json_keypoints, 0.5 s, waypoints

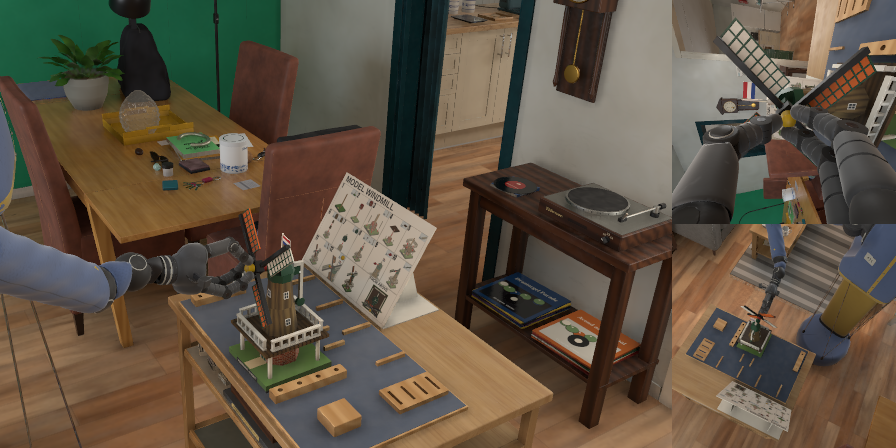R 637 -375 302, 92 30 -25, -24 -7 -97, 3, tips 0 -13 175, 15 18 177, -15 6 176. Base. Camera 332 -1804 1126, 30 84 -44, 95 -32 4
{"arm": {"points": [526.1, -410.9, 331.3, 639.3, -374.0, 312.7, 634.0, -375.5, 290.9], "thumb": [0.0, -13.0, 175.3], "index": [15.2, 17.5, 177.1], "middle": [-15.2, 6.5, 176.2]}, "base": [0.0, 0.0, 0.000]}

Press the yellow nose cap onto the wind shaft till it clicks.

{"arm": {"points": [518.8, -411.9, 333.1, 632.0, -376.0, 313.5, 627.4, -377.3, 294.1], "thumb": [0.0, -1.9, 170.6], "index": [15.2, 0.8, 170.6], "middle": [-15.2, 6.7, 176.2]}, "base": [0.1, 0.0, 0.001]}
